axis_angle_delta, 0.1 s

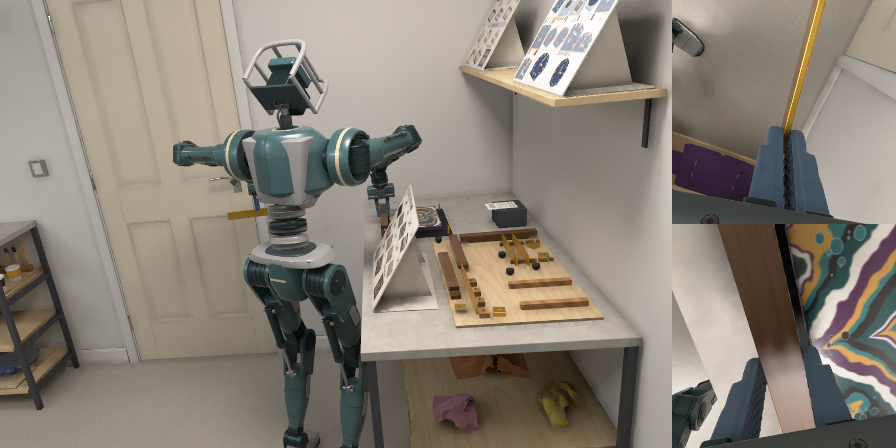R 530 -67 63, 3 -2 -100, 45 -89 3, 29. L 349 454 113, 0 0 -100, 80 60 0, 4. Base. Camera -1355 -1019 770, 80 50 -33, 50 -86 -11

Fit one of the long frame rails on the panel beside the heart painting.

right position: 0.1 0.0 -0.5; rotation: 0.27 0.96 -0.02 0.9; gripper: 1.9
left position: 0.0 0.0 0.0; gripper: 0.0
base: 0.0 0.0 0.0
